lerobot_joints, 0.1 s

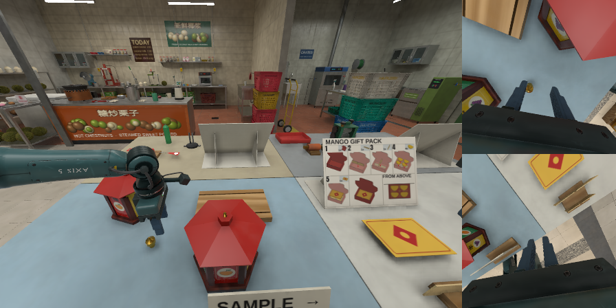R joints 28 131 -18 119 -51 86 34, 270 -423 317, 0 0 -100, -39 -92 0, 16. L joints 108 44 -114 109 -81 76 -21, 431 185 131, -1 0 -100, -99 -13 1, 47. Torso joints 373. Base. Camera 120 -5 527, 87 -4 -48, -5 -100 0
{"right_j1.pos": 27.7, "right_j2.pos": 131.4, "right_j3.pos": -17.5, "right_j4.pos": 119.1, "right_j5.pos": -50.6, "right_j6.pos": 86.1, "right_j7.pos": 33.9, "right_grip.pos": 14, "left_j1.pos": 107.9, "left_j2.pos": 43.9, "left_j3.pos": -114.0, "left_j4.pos": 109.3, "left_j5.pos": -80.9, "left_j6.pos": 75.7, "left_j7.pos": -21.0, "left_grip.pos": 43, "t1.pos": 372.6, "forward.pos": 0.0, "left.pos": 0.0, "turn_left.pos": 0.0}

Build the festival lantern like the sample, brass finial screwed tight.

{"right_j1.pos": 27.7, "right_j2.pos": 131.4, "right_j3.pos": -17.5, "right_j4.pos": 119.1, "right_j5.pos": -50.6, "right_j6.pos": 86.1, "right_j7.pos": 33.9, "right_grip.pos": 14, "left_j1.pos": 104.4, "left_j2.pos": 49.1, "left_j3.pos": -117.3, "left_j4.pos": 107.7, "left_j5.pos": -85.6, "left_j6.pos": 71.9, "left_j7.pos": -11.3, "left_grip.pos": 44, "t1.pos": 372.6, "forward.pos": 0.0, "left.pos": 0.0, "turn_left.pos": 0.0}
